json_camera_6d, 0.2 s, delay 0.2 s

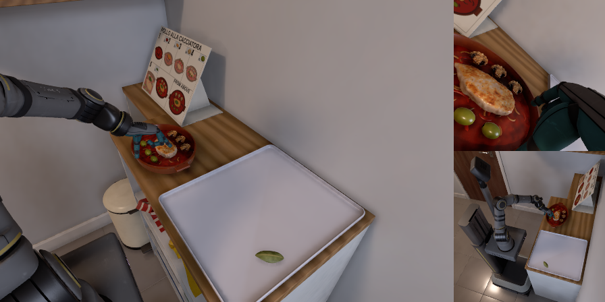R -212 -4 733, 9 75 65, 91 -33 25, 59, tips 12 -10 103, 13 88 104, 5 36 64. Base. Camera 524, -1 -78 -62
{"arm": {"position": [-0.212, -0.004, 0.733], "rotation": [-0.402, -0.573, 0.714, 0.911, -0.326, 0.251], "gripper": 0.059, "thumb": [0.012, -0.010, 0.103], "index": [0.013, 0.088, 0.104], "middle": [0.005, 0.036, 0.064]}, "base": [0.000, 0.000, 0.000]}

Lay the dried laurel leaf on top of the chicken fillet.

{"arm": {"position": [-0.180, 0.010, 0.706], "rotation": [-0.194, -0.622, 0.758, 0.978, -0.187, 0.097], "gripper": 0.053, "thumb": [0.012, -0.004, 0.104], "index": [0.013, 0.081, 0.104], "middle": [0.005, 0.036, 0.063]}, "base": [0.000, 0.000, 0.000]}
